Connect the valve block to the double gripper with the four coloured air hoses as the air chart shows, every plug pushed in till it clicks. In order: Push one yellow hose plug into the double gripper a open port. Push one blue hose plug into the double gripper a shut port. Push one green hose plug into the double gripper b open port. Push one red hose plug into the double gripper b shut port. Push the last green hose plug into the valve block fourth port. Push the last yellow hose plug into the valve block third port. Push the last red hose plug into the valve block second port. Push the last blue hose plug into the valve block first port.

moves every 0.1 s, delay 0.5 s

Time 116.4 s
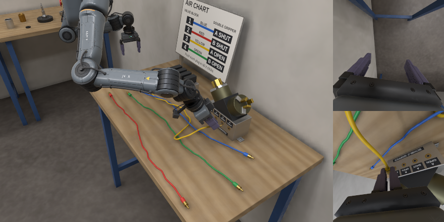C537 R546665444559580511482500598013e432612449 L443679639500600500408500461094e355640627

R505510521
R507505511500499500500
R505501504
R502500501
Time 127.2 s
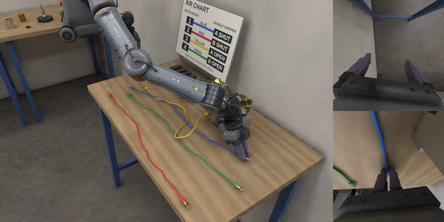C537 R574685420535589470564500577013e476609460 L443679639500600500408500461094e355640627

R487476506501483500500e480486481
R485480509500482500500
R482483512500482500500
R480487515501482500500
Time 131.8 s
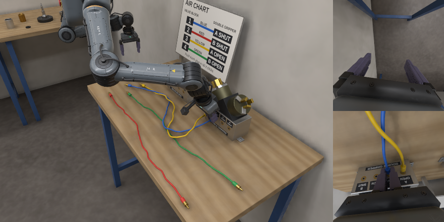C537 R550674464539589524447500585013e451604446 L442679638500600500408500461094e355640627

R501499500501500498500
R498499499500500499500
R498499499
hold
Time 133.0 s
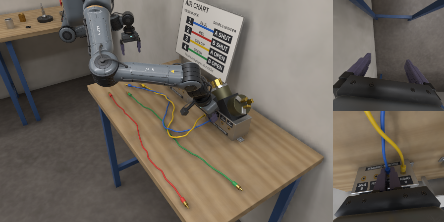C537 R550674464539589524447500585013e449605445 L443679639500600500408500461094e355640627

hold
R496496498
R492491494
R487486486500502500500
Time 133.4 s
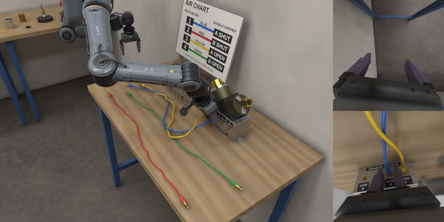C537 R549674464539589524447500585030e449604445 L443679639500600500408500461094e355640627

R484481478500504500500
R488483473500510500500
R494487471500516500506
R499492472500518499500
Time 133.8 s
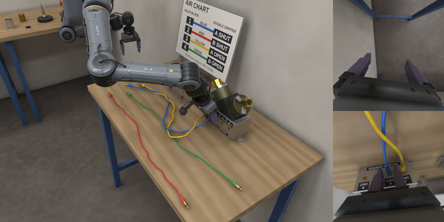C537 R548672463539589524447500585030e448604445 L443679639500600500408500461094e355640627

R502495471500519499500
R504498470500519500500
R507498469500518499500
R508499470500518499500
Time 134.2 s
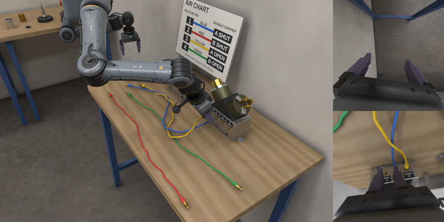C537 R543665453542589520458500591030e441603443 L443679639500600500408500461094e355640627

R507500471500519499500
R507499470500519499500
R507500470500518499500
R507500470499518499500e508497499
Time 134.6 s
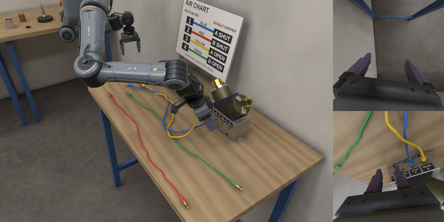C537 R544663440547588507485500599036e439604444 L443679639500600500408500461094e355640627

R506501470499519499500e509497499
R507502471499519499500
R507504471499518499500
R506506471499518499500
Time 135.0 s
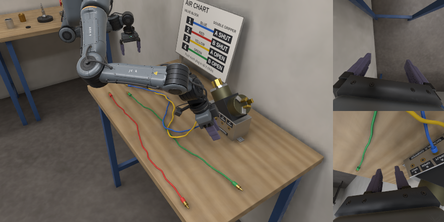C537 R547663426548587494514499599036e441605444 L443679639500600500408500461094e355640627

R506508472499518499500
R506510473499519499500
R506512475499518500500
R505513479499516500500
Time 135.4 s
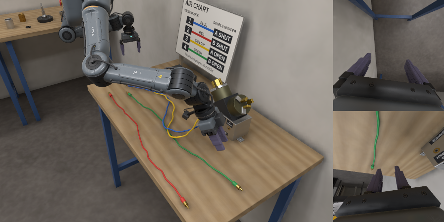C537 R551664413546587480541500591036e445604444 L443679639500600500408500461094e355640627

R505512483499514499500
R503510489499510499500
R502506494500506500500
R500503497
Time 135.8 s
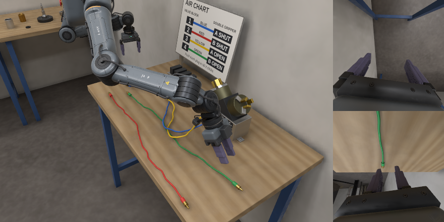C537 R554668400539586467565500576036e452604446 L443679639500600500408500461094e355640627

hold
hold
hold
hold
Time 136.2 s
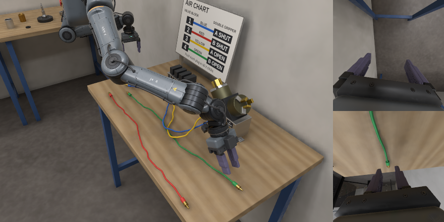C537 R555673394533585459578500562036e460604448 L443679639500600500408500461094e355640627

hold
hold
R501503499
R503507497499501500500
R506512495
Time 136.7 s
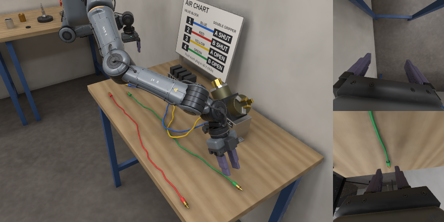C537 R555673393532586459579500562036e461604449 L443679639500600500408500461094e355640627

R507517493
R508519491500500499500
R507519491
R505513494
R503507496499500500500
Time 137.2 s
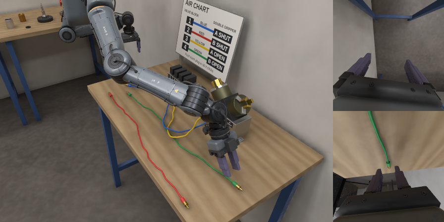C537 R556675393532585459579500561036e462605450 L443679639500600500408500461094e355640627

R501504498
hold
hold
R500501500500500500464
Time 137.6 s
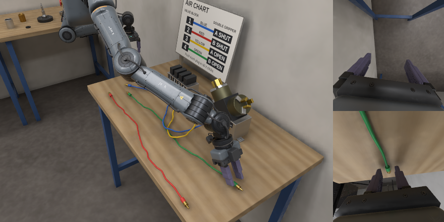C537 R559683389532585459579500561036e471605454 L443679639500600500408500461094e355640627

hold
hold
hold
hold
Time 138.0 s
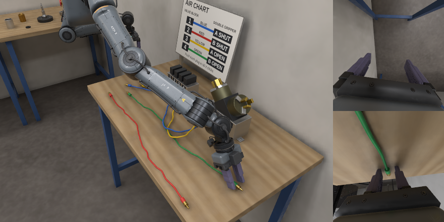C537 R560685388532585458579500561036e473605455 L443679639500600500408500461094e355640627

hold
hold
hold
R499495501
R499489503500499500500
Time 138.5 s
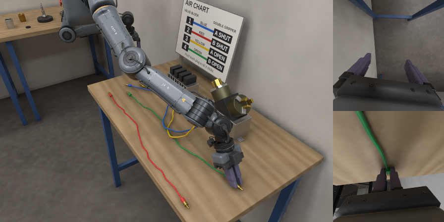C537 R560685388532585458579500561013e473605455 L443679639500600500408500461094e355640627

R499479505500495500500
R499473509500491500500
R498472512501486500500
R498475515501482500500e478487484
R497480519500481500500
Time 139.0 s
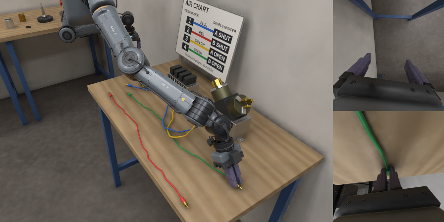C537 R560683389532585458579500561013e472605455 L443679639500600500408500461094e355640627

R496484523500481500500
R495488526501481500500
R494492527501481500500
R494496528501481500500
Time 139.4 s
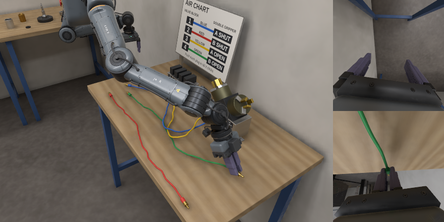C537 R559672393539585464568500573013e464602449 L443679639500600500408500461094e355640627

R493499529500481500500
R493500529500481500500
R494500529501482500500
R494500529501482500500
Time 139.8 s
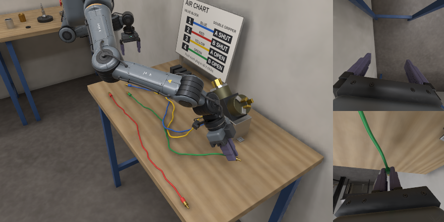C537 R557665404548585476544500590013e454599444 L443679639500600500408500461094e355640627

R493500528500481500500
R492502529500481500500
R493503529501481500500
R494504529501481500500
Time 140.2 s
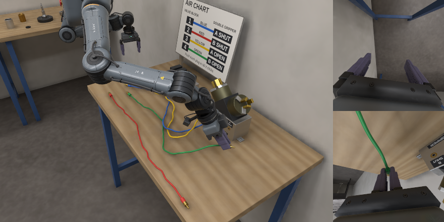C537 R554665416552585491516500599013e447600442 L443679639500600500408500461094e355640627

R494506528500481500500
R495509528500481500500
R496511527500482500500
R498513527500485500500
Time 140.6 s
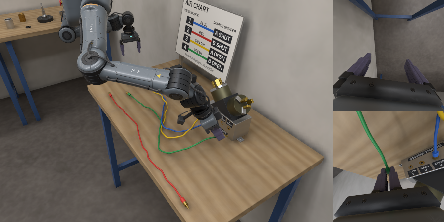C537 R550665429553585507487500599013e442600442 L443679639500600500408500461094e355640627

R501514526501489500500e509499500
R505510519500494500500
R508504510500498500500
R505501505
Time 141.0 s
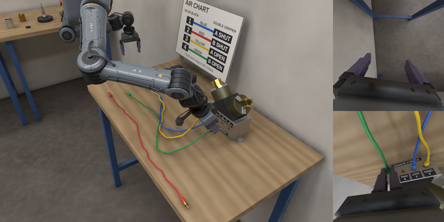C537 R548669442549585522459500591013e442599442 L443679639500600500408500461094e355640627

hold
R500500500
hold
hold
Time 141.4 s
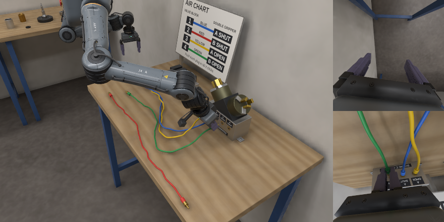C537 R549674452545585528447500585013e445599442 L443679639500600500408500461094e355640627

hold
hold
R501500500
R502500501
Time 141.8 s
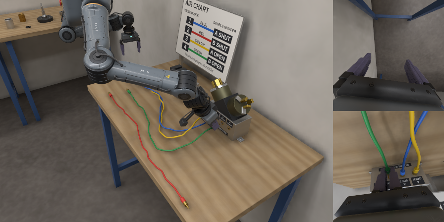C537 R550674452545585529447500585013e447599442 L443679639500600500408500461094e355640627

R504500503499500501500
R505500503
R505500503
R505500503
R505500503
R505500503
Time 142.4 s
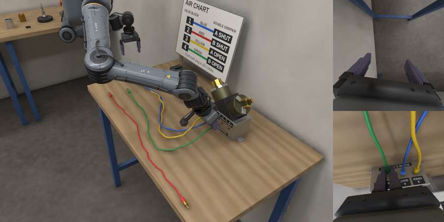C537 R550674452545585529447500585013e447599442 L443679639500600500408500461094e355640627

R507499503
R508499504500500499500
R511498505
R512498506501501498500
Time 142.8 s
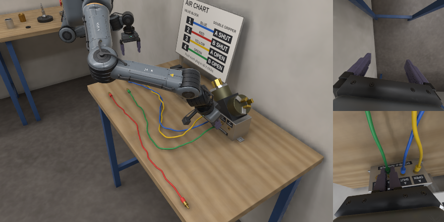C537 R552674454544585528447500585013e450599442 L443679639500600500408500461094e355640627

R514498507
R516497508501500496500
R515497508
hold
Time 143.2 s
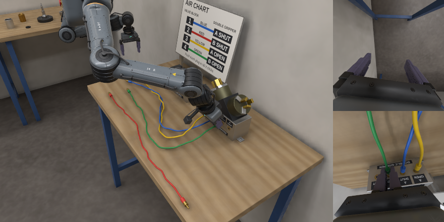C537 R554674455544586528446500584013e452599443 L443679639500600500408500461094e355640627

hold
hold
R509497504501500498500
R504498502
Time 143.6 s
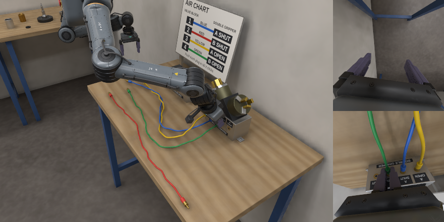C537 R555674456544586528447500585013e454599443 L442679638500600500408500461094e355640627

R501499500501500498500
R498499498500500499500
hold
hold
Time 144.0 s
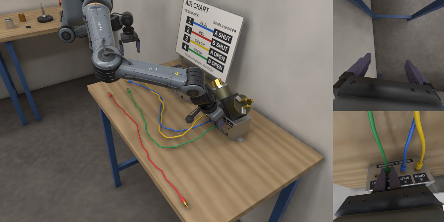C537 R555674456543586527447500585013e454599443 L442679638500600500408500461094e355640627

hold
hold
R498499498500500500517
hold
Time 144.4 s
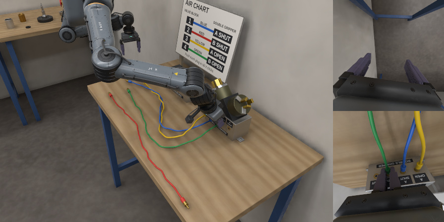C537 R555674456544586527447500585013e453599443 L443679639500600500408500461094e355640627

hold
hold
hold
hold
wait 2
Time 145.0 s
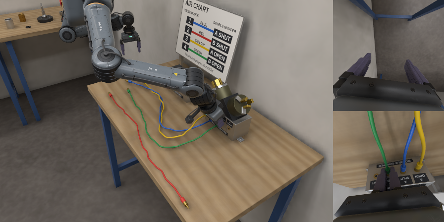C537 R555674456544585527446500584013e452599443 L443679639500600500408500461094e355640627

hold
R496496498
R491492494
R484487487500502500500
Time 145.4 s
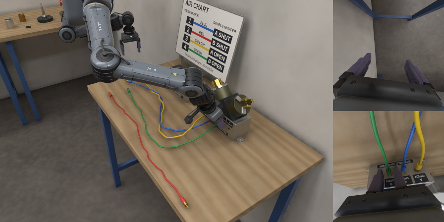C537 R554674455544585527447500585030e452599443 L443679639500600500408500461094e355640627

R478482481500505500500
R477484478500510501500
R480488475500516501506
R483491474500518501500
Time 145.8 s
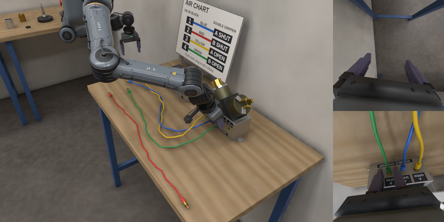C537 R553672454544585527447501585030e451598442 L443679639500600500408500461094e355640627

R483494473500518501500
R484496471500519501500
R485498470500519501500
R485500470500518501500
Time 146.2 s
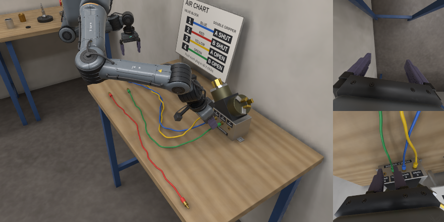C537 R544666446547586522457500590030e441598441 L443679639500600500408500461094e355640626

R485500470500518501500
R485500469500519501500
R485501469500519501500
R485501470500519501500
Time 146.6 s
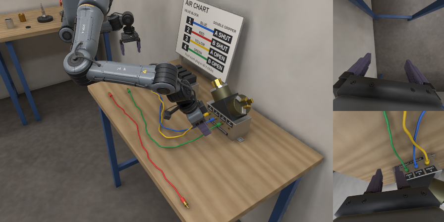C537 R537663433550586508485500599036e431601442 L443679639500600500408500461094e355640626

R485500470500518502500
R485500470500518502500
R485500470500519501500
R485501470500519501500e498498499
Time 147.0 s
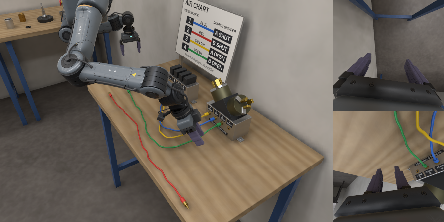C537 R531663419549587494514499599036e426603443 L443679639500600500408500461094e355640627

R485503471500518501500e500497498
R486504470500518501500
R486506470500519501500
R487510472500519501500
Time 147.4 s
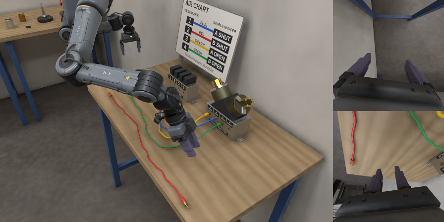C537 R524663405543588481541499591036e424603444 L443679639500600500408500461094e355640627

R488513473500518501500
R490513476500516500500
R492513481500514500500
R495511488500510500500
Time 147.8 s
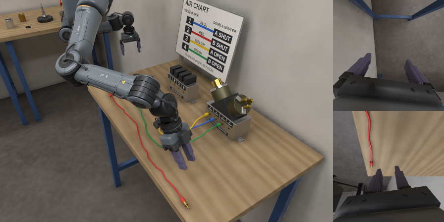C537 R517665392535589470565500576036e425603443 L443679639500600500408500461094e355640627

R498507493500506500500
hold
hold
hold
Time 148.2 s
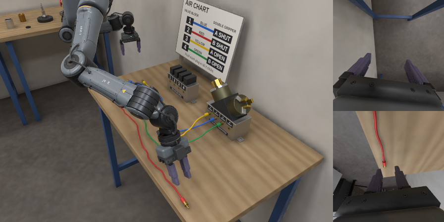C537 R513670380526589463583500556036e429603443 L443679639500600500408500461094e355640627

hold
hold
hold
hold
R501503498
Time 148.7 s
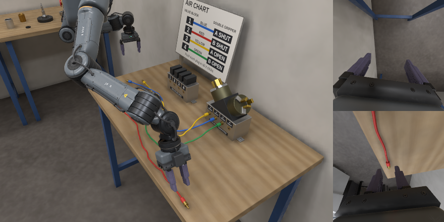C537 R512673378522589461587500549036e431604444 L443679639500600500408500461094e355640627

R501507496
R503512494500501500500
R505518492
R505521491
R504519492
R503514494
R502508496
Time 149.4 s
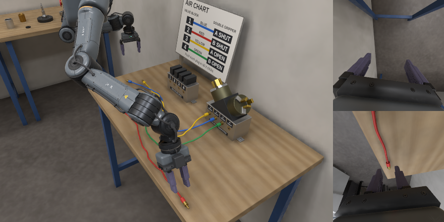C537 R512674377522589461587500549036e432604443 L443679639500600500408500461094e355640627

R501503498
hold
R500501500500500500464
hold
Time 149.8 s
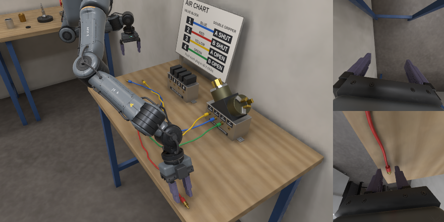C537 R514683373522589461587500549036e439605444 L443679639500600500408500461094e355640627

hold
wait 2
R501501500500500500500
hold
hold
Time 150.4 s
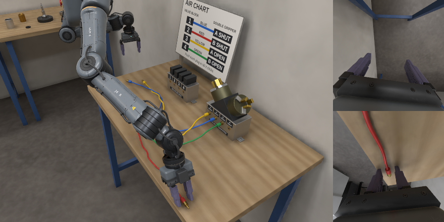C537 R515685372522589461587500549036e441605444 L443679639500600500408500461094e355640627

hold
hold
hold
R501495502
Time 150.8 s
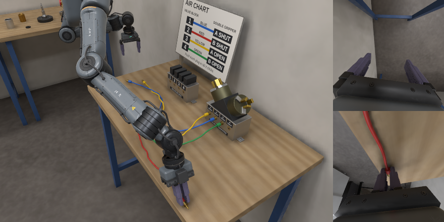C537 R514685372521589461587500548013e441605444 L443679639500600500408500461094e355640627

R502488504500499500500
R505479507500495500500
R508473510500491500500
R511472513500486500500e491488494
R513475516500483500500
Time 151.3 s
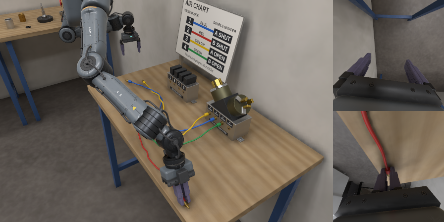C537 R515685372522589461587500548013e441605444 L443679639500600500408500461094e355640627

R515479519500481500500
R517484523501481500500
R519489525501481500500
R520494526500481500500
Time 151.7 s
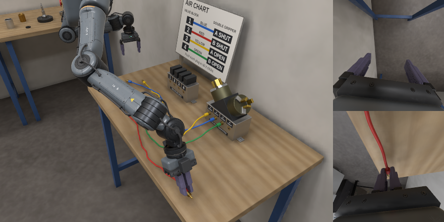C537 R517675376526589463582500557013e437603443 L443679639500600500408500461094e355641627

R520497527500481500500
R519499528501481500500
R520500527501482500500
R520500527500482500500
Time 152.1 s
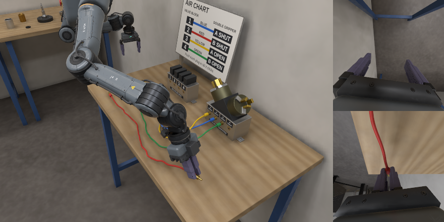C537 R524666385535589472562500578013e435599441 L443679639500600500408500461094e355640627

R519500527500481500500
R519499528500481500500
R519499528501481500500
R519500528501481500500
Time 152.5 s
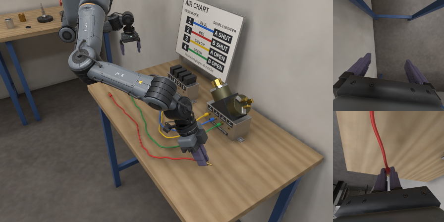C537 R533665397541589483537500593013e437598440 L443679639500600500408500461094e355640627

R518501527500481500500
R517501527500482500500e516490498
R515502529500482500500e516489498
R513505530500481500500
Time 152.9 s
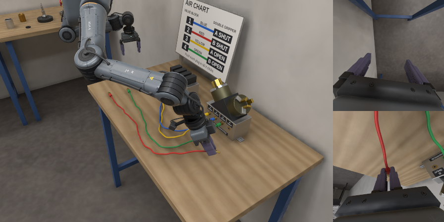C537 R541665410544589496509500600013e442596440 L443679639500600500408500461094e355640627

R510508530500481500500
R506512529501482500500
R503515529501485500500
R502515527500489500500
